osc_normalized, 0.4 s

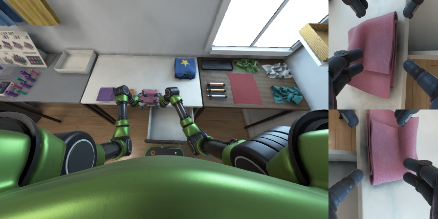R 534 66 836, 49 52 -70, 83 -2 56, 57, tips 0 -38 146, 12 37 147, -12 36 147. L 534 158 836, 46 -54 -71, -83 3 -56, 57, tips 0 38 145, 12 -37 147, -12 -36 147. Base. Head 0 66. Camera 93 1 1640, 41 0 -91, 0 -100 0

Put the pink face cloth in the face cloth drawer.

[0.005, 0.004, -0.046, -0.001, 0.048, 0.000, 0.09, 0.000, 0.000, 0.000, 0.000, 0.000, 0.000, 0.000, 0.000, 0.000, 0.009, -0.005, -0.047, -0.001, 0.049, 0.000, 0.08, 0.000, 0.000, 0.000, 0.000, 0.000, 0.000, 0.000, 0.000, 0.000, 0.000, 0.000, 0.000, 0.000, 0.000]
